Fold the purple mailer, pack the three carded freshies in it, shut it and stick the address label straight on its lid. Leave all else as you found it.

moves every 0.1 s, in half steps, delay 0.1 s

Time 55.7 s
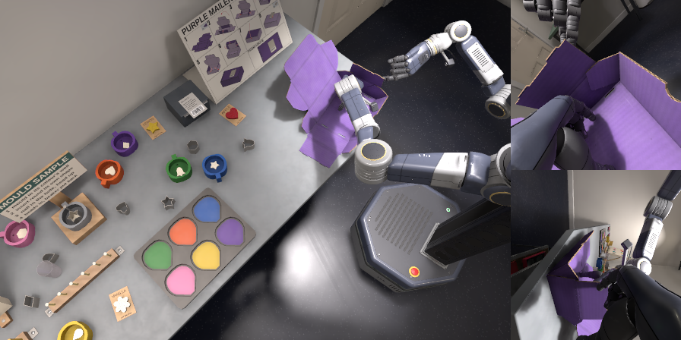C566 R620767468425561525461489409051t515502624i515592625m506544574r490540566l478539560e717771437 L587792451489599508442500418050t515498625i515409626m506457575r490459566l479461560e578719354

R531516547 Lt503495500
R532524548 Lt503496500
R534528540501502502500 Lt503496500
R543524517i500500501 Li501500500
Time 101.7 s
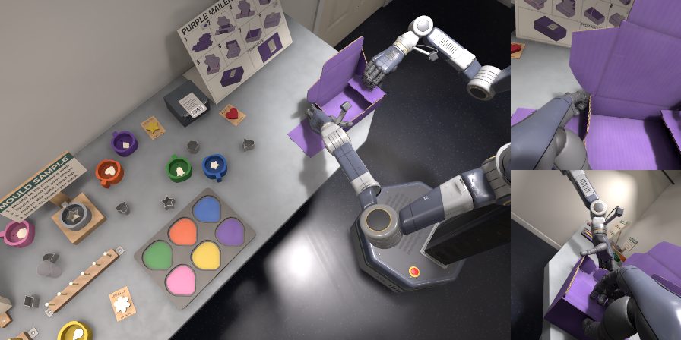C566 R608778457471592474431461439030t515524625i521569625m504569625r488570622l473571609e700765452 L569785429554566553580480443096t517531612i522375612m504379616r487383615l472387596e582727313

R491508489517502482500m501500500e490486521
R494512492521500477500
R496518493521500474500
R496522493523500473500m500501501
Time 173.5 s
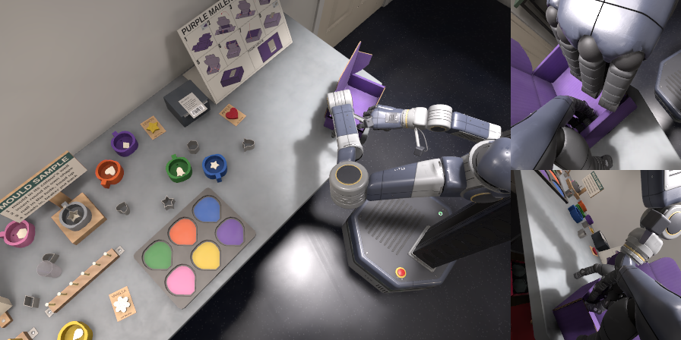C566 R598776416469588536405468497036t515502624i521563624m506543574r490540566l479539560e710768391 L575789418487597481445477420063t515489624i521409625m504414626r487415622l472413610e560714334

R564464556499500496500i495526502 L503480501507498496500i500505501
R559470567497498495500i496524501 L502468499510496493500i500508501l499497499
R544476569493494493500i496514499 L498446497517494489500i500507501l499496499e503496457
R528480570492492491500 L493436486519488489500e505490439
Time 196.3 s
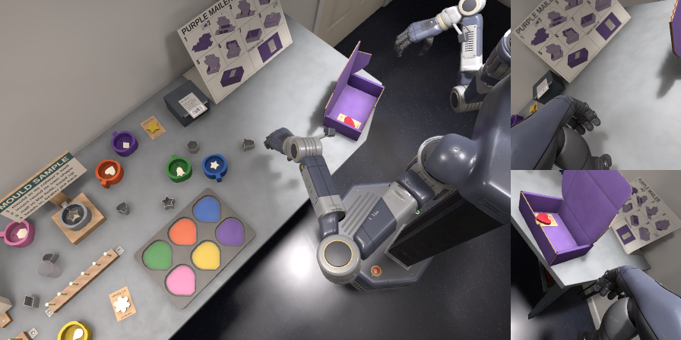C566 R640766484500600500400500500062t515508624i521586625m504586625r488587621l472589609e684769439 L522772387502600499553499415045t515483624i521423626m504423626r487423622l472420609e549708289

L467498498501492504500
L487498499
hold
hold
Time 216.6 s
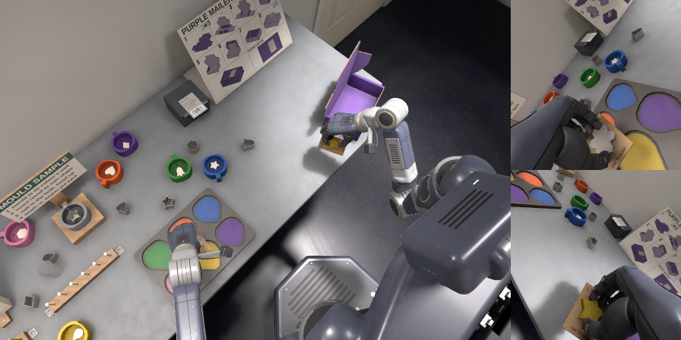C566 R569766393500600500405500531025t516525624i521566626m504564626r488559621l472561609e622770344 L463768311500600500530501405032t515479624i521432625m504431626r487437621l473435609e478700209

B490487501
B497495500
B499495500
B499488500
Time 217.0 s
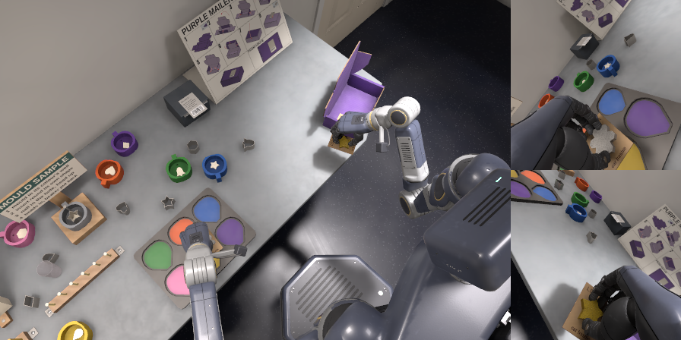C566 R572766393500600500405500531025t516525624i521566626m504564626r488559621l472561609e627770345 L466768311500600501530501405032t515479624i521432625m504431626r487437621l473435609e483700210

B497478500
B495468500
B493460500
B492453500
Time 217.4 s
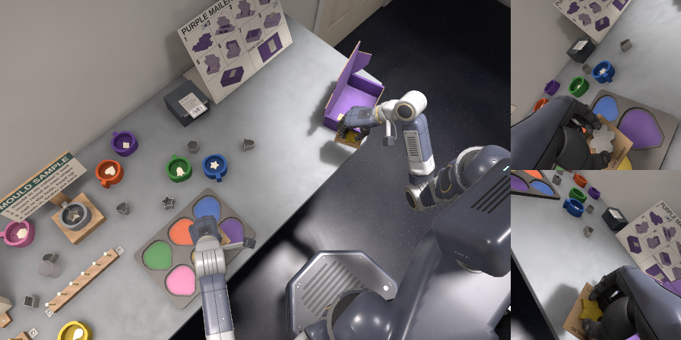C566 R583766401500600500405500531025t516525624i521566626m504564626r488559621l472561609e637770353 L477768319500600501530501405032t515479624i521432625m504431626r487437621l473435609e494700218

B492448500
B491443500
B490439500
B490435501
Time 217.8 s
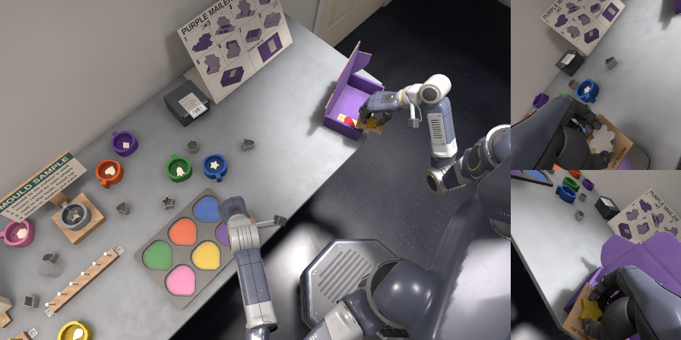C566 R603766416500600500405500531025t516525624i521566626m504564626r488559621l472561609e657770368 L497768334500600501530501405032t515479624i521432625m504431626r487437621l473435609e514700233

B490433501
B490433500
B489434499
B489435500
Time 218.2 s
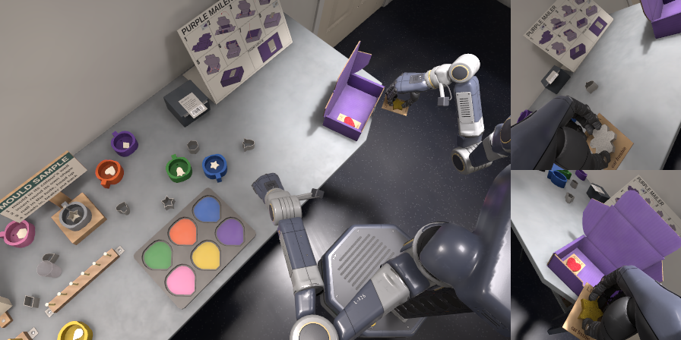C566 R627766435500600500405500531025t516525624i521566626m504564626r488559621l472561609e681770387 L521768353500600501530501405032t515479624i521432625m504431626r487437621l473435609e538700251

B490437500
B491442500
B492447500
B493453500
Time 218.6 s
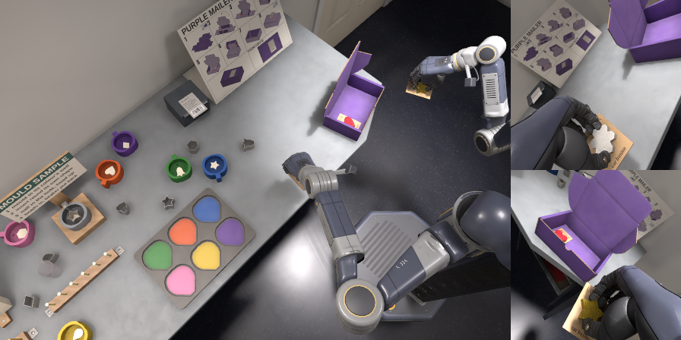C566 R649766451500600500405500531025t516525624i521566626m504564626r488559621l472561609e702770402 L543768369500600500530500405032t515479624i521432625m504431626r487437621l473435609e559700267

B494460500
B495467500
B496475500
B497484500
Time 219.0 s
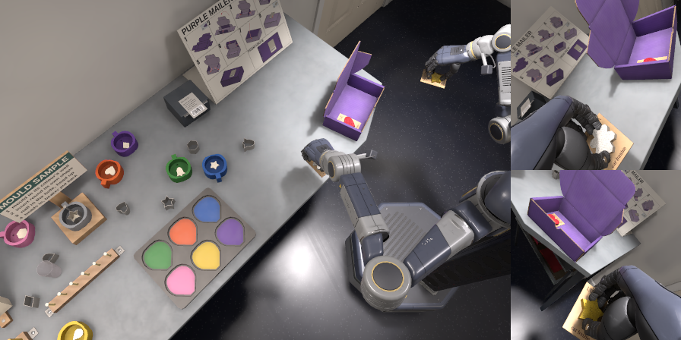C566 R661766460500600500405500531025t516525624i521566626m504564626r488559621l472561609e715770412 L555768378500600500531500405032t515479624i521432625m504431626r487437621l473435609e572700276

B499493500
hold
hold
hold
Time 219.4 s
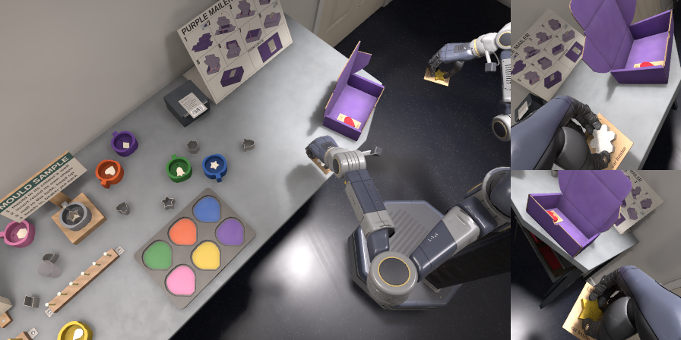C566 R662766461500600500405500531025t516525624i521566626m504564626r488559621l472561609e716770413 L556768379500600501531501405032t515479624i521432625m504431626r487437621l473435609e573700278

hold
hold
L511498509500498500500
L518500524500494500500
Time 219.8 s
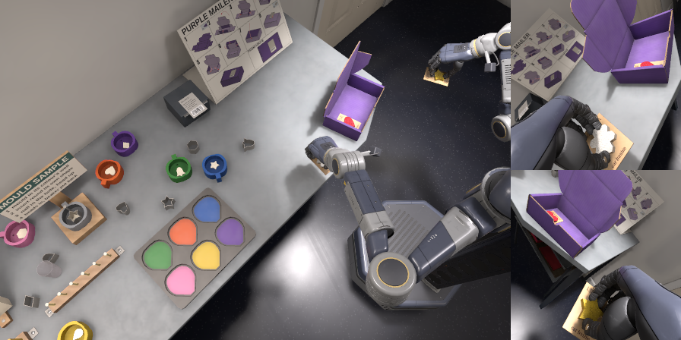C566 R662766461500600500405500531025t516525624i521566626m504564626r488559621l472561609e716770413 L557768380500600501531501405032t515479624i521432625m504431626r487437621l473435609e573700278

L534500544500490500500
L548500562500488500500
L559498574500486500500
L562498579498482501500e466524597
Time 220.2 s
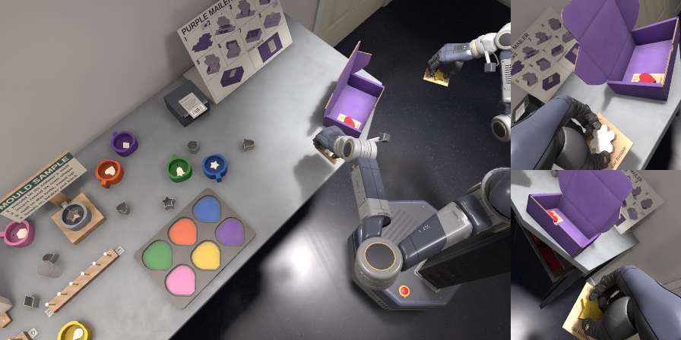C566 R662766461500600500405500531025t516525624i521566626m504564626r488559621l472561609e716770413 L566768392500600500539500408032t515479624i521432625m504431626r487437621l473435609e567704290

L561500582498482501500e471524608
L560498583501484502500t501488497m500504498e480524611
L557498582503486501500t501490498e490522612
L554500584500486500500e499518618
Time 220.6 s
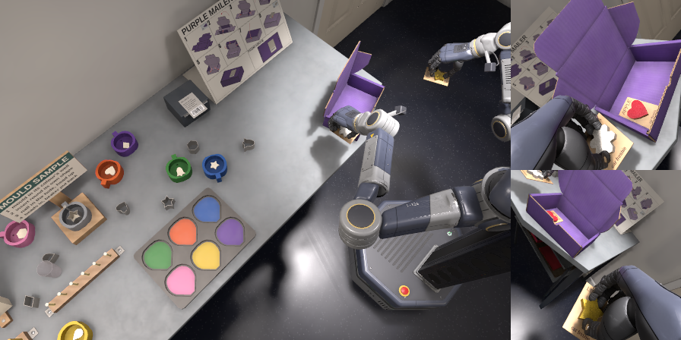C566 R662766461500600500405500531025t516525624i521566626m504564626r488559621l472561609e716770413 L579768411500600500550500414032t515479624i521432625m504431625r487437621l473435609e562709315

L550500587500488500500e508512617
L549500588500490500500m501503499e518508613
L547500589500490500500e526508608
L544500588501492502500e534506602
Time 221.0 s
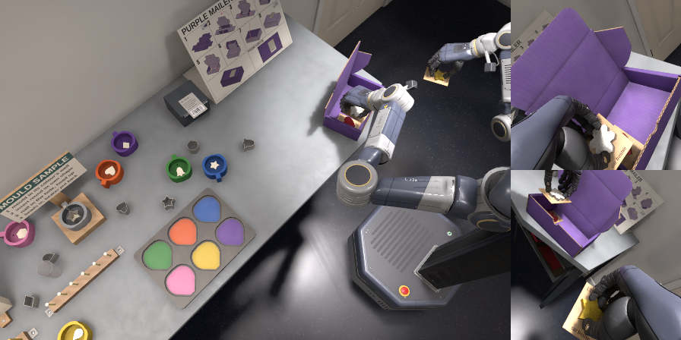C566 R662766461500600500405500531025t516525624i521566626m504564626r488559621l472561609e716770413 L589769431500600499558499418032t515479624i521432625m504431625r487437621l473435609e565711340

L544500588503492501500e541502598
L543504587502492499500t500488498m501504499e548500593
L538520575500494500500t501486497i499509498
L531538561501494502500t501484497i499510498m501505499
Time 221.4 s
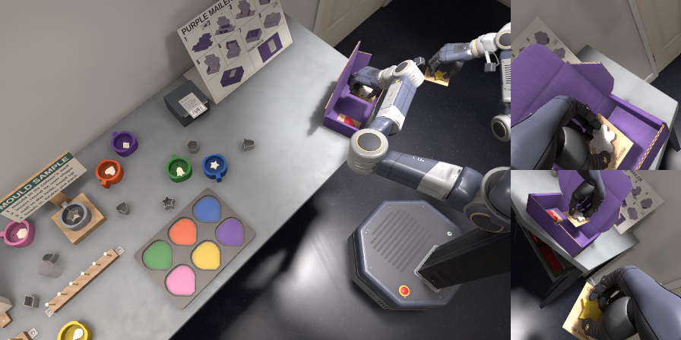C566 R662766461500600500405500531025t516525624i521566626m504564626r488559621l472561609e716770413 L598771450500600499562499422032t515479624i521432625m504431625r487437621l473435609e575712360

L518558534
L505570511i499510497
L499566498t501485497e512532499
L499554496t501487497e510524501
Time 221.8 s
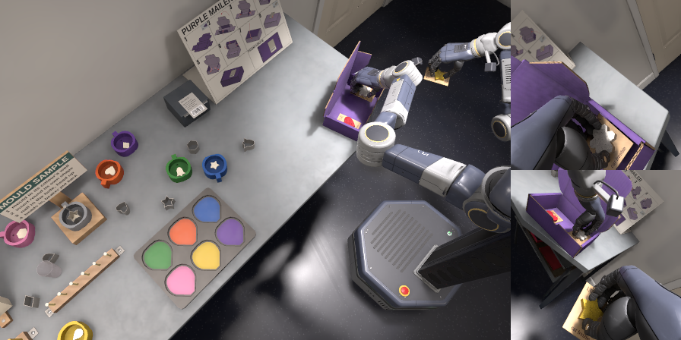C566 R662766461500600500405500531025t516525624i521566626m504564626r488559621l472561609e716770413 L600785455500600499563500423032t515478624i521432625m504431626r487437621l473435609e581719365

L499538496t501489498i499508498m500504499e507516500
L501526497t501490498e506512501
hold
L501502497i500507498
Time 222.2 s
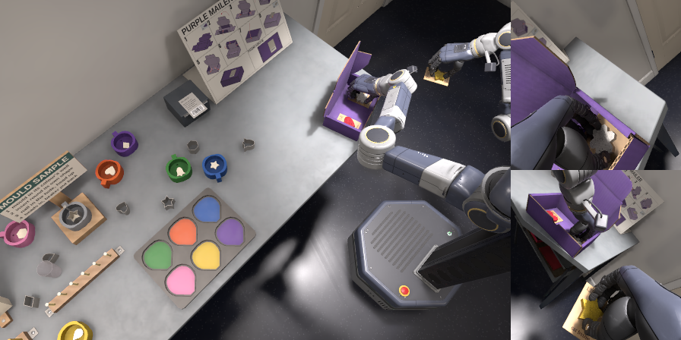C566 R662766461500600500405500531025t516525624i521566626m504564626r488559621l472561609e716770413 L600791455499600500564500423032t515479624i521432625m503431625r487437621l473435609e582722365

hold
Lt501489498i500508498
Lt500491498i499506498m501503499
Lt500497500i500502500m500501500
Lt500501500i500499500m500499500r500499500l500499500
Lt500502500i500498500m500498500r500497500l500497500
Lt500503500i500496500m500496500r500496500l500496500
Lt500504500i500496500m500495500r500495500l500495500
Lt500505500i500493500m500493500r500489500l500488500
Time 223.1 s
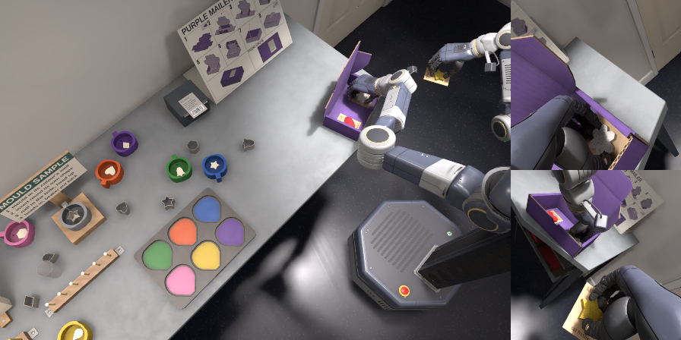C566 R662766461500600500405500531025t516525624i521566626m504564626r488559621l472561609e716770413 L600791455500600500564500423039t515482624i521429625m503428625r487433621l473431609e582722365

Li499493500l500490500
Li499494500m501495500
hold
L501498497
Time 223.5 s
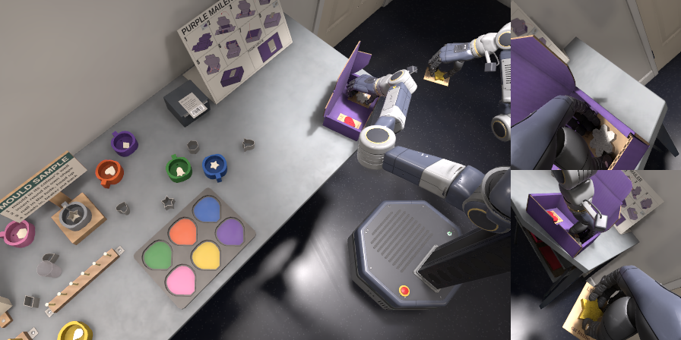C566 R662766461500600500405500531025t516525624i521566626m504564626r488559621l472561609e716770413 L600791455500600500564500423048t515485624i521422625m504422625r487424621l473421609e582722365

L501486497t500496500i500501500m500501500
L501470497t501488499i500505500m500503500
L502446496t501482497i500508499m500505499
L501428494t500501500i500501500m500501500e486462500
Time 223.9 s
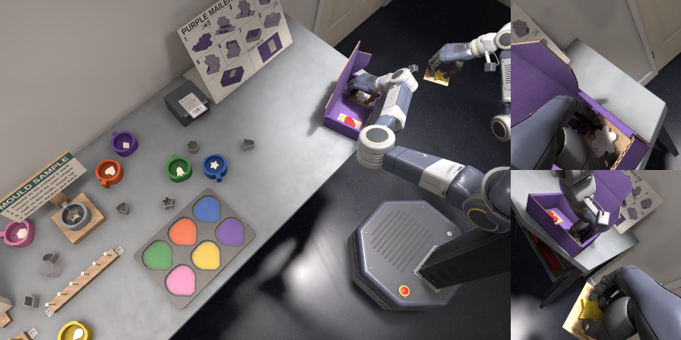C566 R662766461500600500405500531025t516525624i521566626m504564626r488559621l472561609e716770413 L601787454500600500564500423040t515478624i521424625m504423625r487423621l473421609e581719365

L499420488502500499500
R496498498 L495424474501498497500
R485498496 L479444447504496495500
R470500491500502500500 L466464420506494494500e448492422
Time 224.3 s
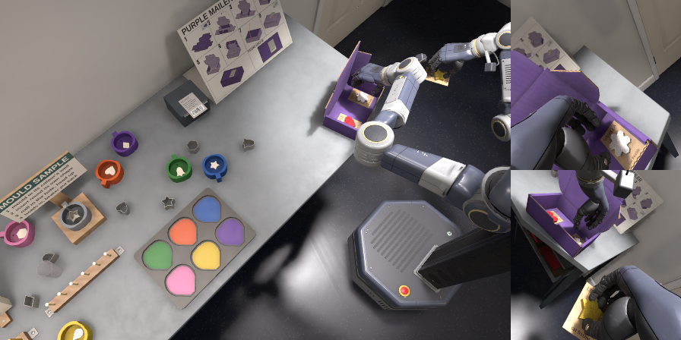C566 R662766461500600500405500531025t516525624i521566626m504564626r488559621l472561609e716770413 L600771451501600501564500423043t515482624i521424625m504424625r487423621l473421609e575713359

R448500487500504500500 L459476405507494493500e449498405
R428500483501506502500 L456480402506494491500e456500397
R416500482501506502500 L457480403506492491500e464498395
R410502480500506500500t501511498i499491497m500498499 L459480405507492493500
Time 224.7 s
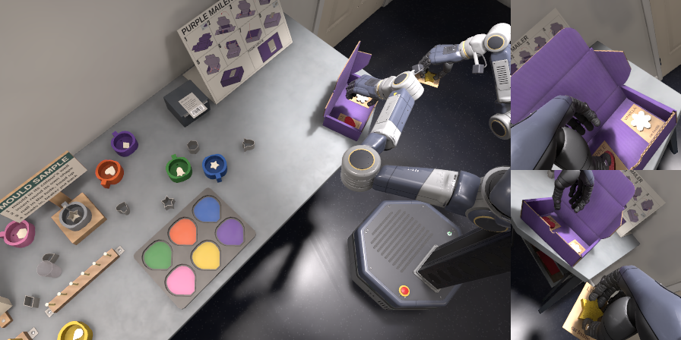C566 R649766459500600500406500534025t516525624i521566626m504564626r488559621l472561609e713769417 L591765431506600507568501427043t515482624i521424625m504424625r487423621l473421609e565712336

R409500482500506500500t501512498i499490497 L455476410507492493500
R410500480501506502500t501514497m500497499 L449466419508490490500e492496387
R412502479501506502500t501515496i499489497 L439452444511484488500e498490407
R411502478501506502500 L430440474516478487500e502490434
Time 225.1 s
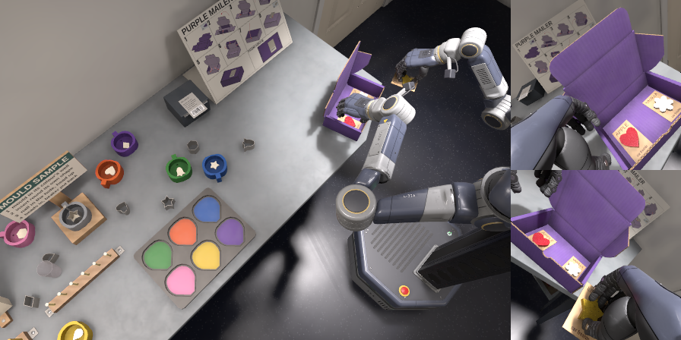C566 R628767455500600500408500538025t516525624i521565626m503564626r488559621l472561609e705765426 L580759412512598514574501433043t515482624i521424625m504424625r487423621l473421609e563712312

R411504475501506502500t501517496i499487496m501495499r500498500l501498500 L428434500516476487500e502490470
R412506469501506502500i499486496 L429432516516476487500e499488491
R416506464501506502500 L438438519517478489500e498488501
R420508462501504502500 L449448517514480493500
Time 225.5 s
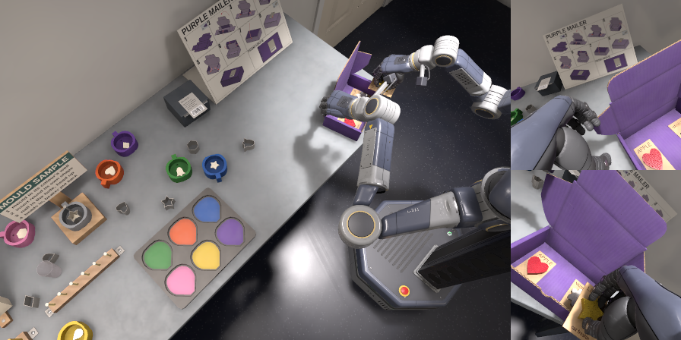C566 R608768449500600500409500542024t516525624i522565626m503564626r488557622l473559609e694761432 L564744414518594529585501447043t515482624i521424625m504424625r487423621l473421609e563709308

R429522466501504502500 L469464511508486494500
R442538471 L486480504505494497500
R466558482 L497492502
R488572493
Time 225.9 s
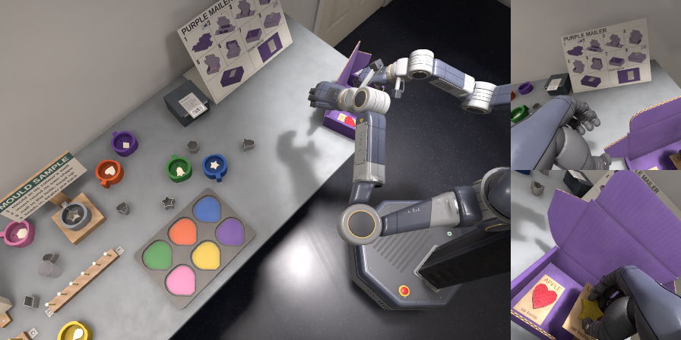C566 R593775442500600500410500544024t516525624i522565626m504564626r488557621l473559609e687759430 L558738416519591536589500454043t515482624i521424625m504423625r487423621l473421609e562709308

R499570498
R503558501
R503542501
R503526501
